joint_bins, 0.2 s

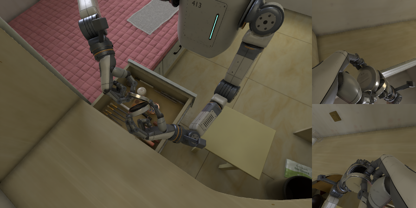R joints 107 56 -101 109 -74 35 -112, 468 -33 984, -17 80 -58, 98 8 -18, 0, tips 18 37 106, 20 52 107, 7 44 64, -10 41 57, -22 41 52. L joints 24 5 -10 72 133 -60 7, 492 6 959, -28 -75 60, -95 29 -9, 65, tips 16 -7 124, 23 -87 126, 6 -88 125, -10 -43 55, -22 -42 51. Torso joints 457. Camera 596 163 1398, -31 -27 -91, -56 82 -6

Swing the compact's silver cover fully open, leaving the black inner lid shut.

141 115 128 119 125 150 134 0 128 128 128 128 128 128 128 130 128 128 129 128 128 129 128 127 117 134 120 136 123 122 135 128 128 128 128 128 128 128 128 128 128 128 128 128 128 128 128
